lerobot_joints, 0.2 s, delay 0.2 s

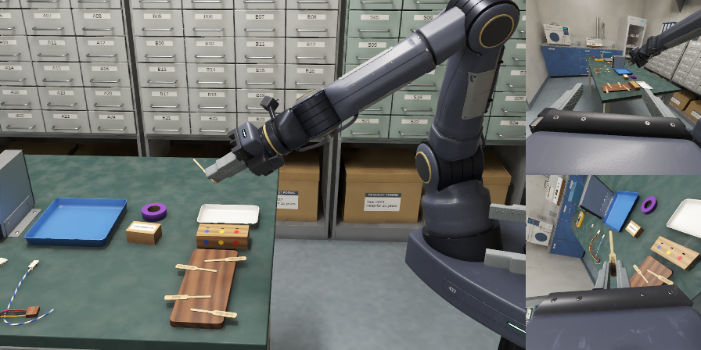R joints 119 -37 92 112 133 -10 130, 514 -406 210, 59 -58 -56, -73 -9 -68, 11. L joints 4 -1 -5 134 88 59 42, 387 81 270, 48 -88 -7, -88 -48 1, 110. Torso joints 428. Camera 995 359 653, -55 -71 -44, -79 62 -1
{"right_j1.pos": 118.8, "right_j2.pos": -36.6, "right_j3.pos": 92.1, "right_j4.pos": 111.8, "right_j5.pos": 132.8, "right_j6.pos": -10.3, "right_j7.pos": 129.6, "right_grip.pos": 10, "left_j1.pos": 3.9, "left_j2.pos": -1.2, "left_j3.pos": -4.7, "left_j4.pos": 134.0, "left_j5.pos": 88.1, "left_j6.pos": 59.4, "left_j7.pos": 42.3, "left_grip.pos": 100, "t1.pos": 428.3}

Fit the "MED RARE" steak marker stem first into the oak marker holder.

{"right_j1.pos": 119.1, "right_j2.pos": -19.4, "right_j3.pos": 95.7, "right_j4.pos": 108.5, "right_j5.pos": 137.5, "right_j6.pos": -20.3, "right_j7.pos": 126.3, "right_grip.pos": 0, "left_j1.pos": 3.9, "left_j2.pos": -1.2, "left_j3.pos": -4.7, "left_j4.pos": 134.0, "left_j5.pos": 88.2, "left_j6.pos": 59.3, "left_j7.pos": 42.3, "left_grip.pos": 100, "t1.pos": 428.3}
